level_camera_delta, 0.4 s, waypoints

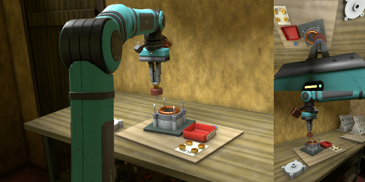R 53 296 1246, 0 100 0, -85 0 53, 13. Camera 509, -2 26 96, 100 7 0

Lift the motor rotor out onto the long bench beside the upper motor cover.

R320522537500500500487
